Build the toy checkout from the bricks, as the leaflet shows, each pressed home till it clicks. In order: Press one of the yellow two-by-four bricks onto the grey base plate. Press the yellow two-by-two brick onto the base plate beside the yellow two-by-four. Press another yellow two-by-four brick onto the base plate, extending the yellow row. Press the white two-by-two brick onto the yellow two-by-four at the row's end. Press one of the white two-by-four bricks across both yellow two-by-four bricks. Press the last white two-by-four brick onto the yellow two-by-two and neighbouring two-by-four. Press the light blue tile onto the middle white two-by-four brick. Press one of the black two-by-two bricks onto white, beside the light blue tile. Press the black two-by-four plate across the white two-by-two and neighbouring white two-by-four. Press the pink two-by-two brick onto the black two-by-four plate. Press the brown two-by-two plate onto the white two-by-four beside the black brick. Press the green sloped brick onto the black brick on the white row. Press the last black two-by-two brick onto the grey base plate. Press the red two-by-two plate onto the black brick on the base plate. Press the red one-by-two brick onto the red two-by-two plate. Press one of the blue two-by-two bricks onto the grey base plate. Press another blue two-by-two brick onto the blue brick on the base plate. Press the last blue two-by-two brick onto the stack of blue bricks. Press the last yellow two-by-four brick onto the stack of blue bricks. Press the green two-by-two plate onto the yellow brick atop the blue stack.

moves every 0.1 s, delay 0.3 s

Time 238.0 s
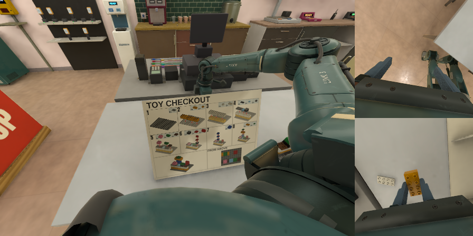C545 R533611380499600499512499401031e580532330 L382570233500600499588500547110e379544164 E471545

R557495500500498499500e528509477
R556494498500498500500e526507476
R556494494500498500500e525507474
R555495488
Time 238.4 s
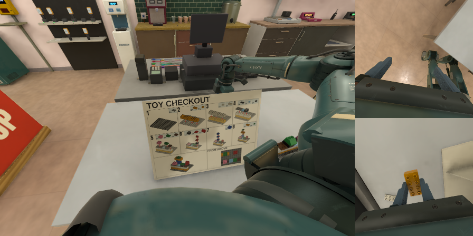C545 R557609379500600499514499401031e595536320 L382570233500600499588500547110e380544164 E471545

R553495483500498499500
R550494477
R547494471499498500500
R544494465499498500500
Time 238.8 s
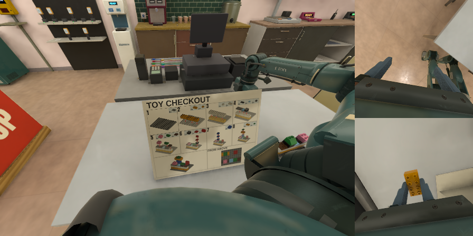C545 R580606376499600499517499401031e606540309 L382570233500600499588500547110e380544164 E471545

R541495461500498500500
R538494458500498499500e514523456
R536494457499498499500
R534495457499498500500
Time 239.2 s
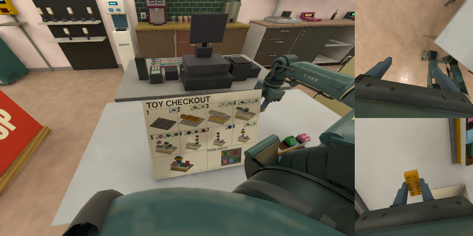C545 R599604363499600499520499402031e616547293 L382570233500600499588500547110e379544164 E471545

R535496456499498500500
R535495456500498500500e505500454
R535495456500498500500e503492456
R535495457500498500500e500492457
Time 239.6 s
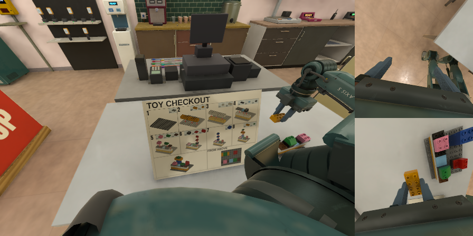C545 R614601344500600499523499403031e621555274 L382570233500600499588500547110e380544164 E471545

R534498458499498500500e498490459
R532504460499498500500e497488464
R527509466500498500500
R520516476
